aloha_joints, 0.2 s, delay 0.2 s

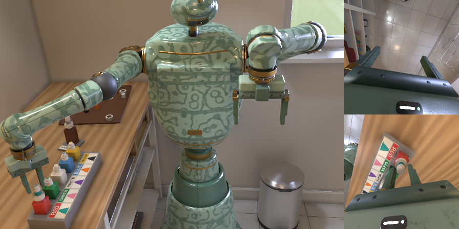R joints 103 0 106 50 -75 -99 118, 585 -464 1023, 1 1 -100, 70 -71 0, 33. L joints 131 29 -108 71 162 -124 83, 534 207 1240, 0 0 -100, 0 100 0, 110. Torso joints 352. Base. Camera 1401 110 1746, -86 -14 -49, -12 99 -6
[2.280, 0.501, -1.883, 1.234, 2.822, -2.166, 1.449, 1.00, 1.802, 0.004, 1.850, 0.868, -1.303, -1.730, 2.057, 0.30, 0.352, 0.000, 0.000, 0.000]

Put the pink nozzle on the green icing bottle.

[2.280, 0.502, -1.883, 1.236, 2.821, -2.166, 1.449, 1.00, 1.829, -0.002, 1.844, 0.883, -1.306, -1.755, 2.062, 0.30, 0.352, 0.000, 0.000, 0.000]
